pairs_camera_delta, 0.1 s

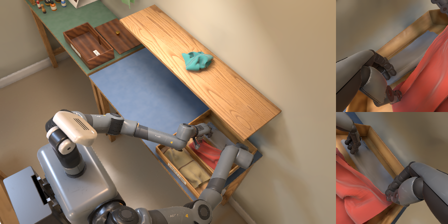R 338 227 1486, -10 55 83, 41 -74 54, 0, tips 16 43 124, 24 50 124, 6 50 126, -13 47 121. L 200 142 1597, 13 50 86, -78 58 -21, 36, tips 17 -21 123, 26 -73 125, 6 -73 124, -15 -73 121. Base. Camera 2259, 5 -57 -82

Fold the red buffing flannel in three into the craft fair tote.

R: position x=+0 y=+0 z=+0 thumb thumb_x=+6 thumb_y=+33 thumb_z=-17 index index_x=-1 index_y=-17 index_z=-9 middle middle_x=+0 middle_y=-13 middle_z=-7 ring ring_x=+0 ring_y=+0 ring_z=+0 | L: position x=-4 y=+0 z=+1 rotation rx=-0.4 ry=-0.2 rz=+0.2 grip=-7 thumb thumb_x=+0 thumb_y=-2 thumb_z=+0 index index_x=+0 index_y=+5 index_z=+0 middle middle_x=+0 middle_y=+4 middle_z=+0 ring ring_x=+0 ring_y=+5 ring_z=+0 | base forward=+0 left=+0 turn_left=+0.0
